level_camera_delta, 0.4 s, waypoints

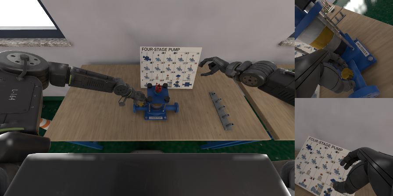R 281 346 394, -50 81 30, 0 -34 94, 38, tips 13 14 104, 20 65 105, 5 64 105, -8 34 55, -17 33 50. L -45 556 308, -2 100 1, -100 -2 -9, 32, tips 16 -18 105, 20 -62 105, 5 -63 106, -9 -34 50, -18 -33 46. Base. Head 0 57. Camera 1438, 0 84 54, 100 0 0

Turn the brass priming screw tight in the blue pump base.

R500500500500500500501t500500500i500500500m500500500r500501500l499500499 L502499496499443498491t497496500i500507500m500508500r500501504l500500505 B500501500
